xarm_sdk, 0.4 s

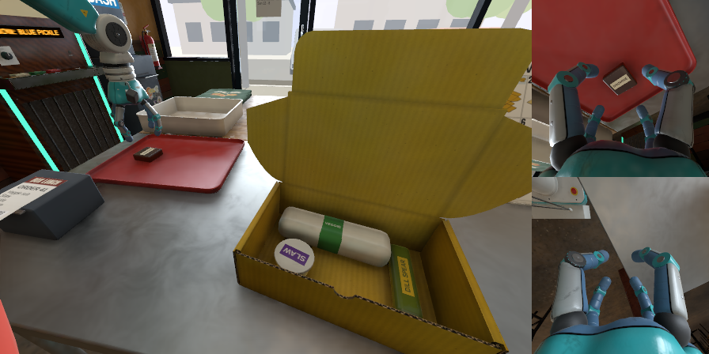R 352 -271 174, 20 9 -98, 71 -70 8, 46, tips 0 -30 123, 29 0 123, 0 29 123, -30 0 123. L 400 628 98, 1 2 -100, -90 -44 -2, 78, tips 0 46 123, 46 0 123, 0 -46 123, -46 0 123. Base. Head 34 34. Camera 150 50 303, 69 46 -56, 56 -83 0
right.set_servo_cartesian([352.1, -271.1, 174.2, 175.5, -11.9, 46.2])
right.set_gripper_position(311)
right.move_thumb(0.0, -30.1, 123.1)
right.move_index(29.5, 0.0, 123.2)
right.move_middle(0.0, 29.4, 123.3)
right.move_ring(-29.7, 0.0, 123.2)
left.set_servo_cartesian([400.0, 627.8, 97.6, -179.0, 1.0, -63.6])
left.set_gripper_position(529)
left.move_thumb(0.0, 45.9, 123.2)
left.move_index(45.8, 0.0, 123.0)
left.move_middle(0.0, -45.9, 123.5)
left.move_ring(-46.0, 0.0, 123.4)
base.move(0.0, 0.0, 0.0)
head.move(34.1, 33.9)

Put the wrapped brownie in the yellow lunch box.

right.set_servo_cartesian([351.9, -271.0, 174.3, 175.5, -11.9, 46.2])
right.move_thumb(0.0, -30.2, 123.1)
right.move_index(29.6, 0.0, 123.2)
right.move_middle(0.0, 29.6, 123.2)
right.move_ring(-29.5, 0.0, 123.2)
left.set_servo_cartesian([403.6, 657.0, 94.5, -178.8, 1.0, -66.2])
left.set_gripper_position(531)
left.move_thumb(0.0, 45.4, 123.2)
left.move_index(46.2, 0.0, 123.0)
left.move_ring(-46.4, 0.0, 123.4)
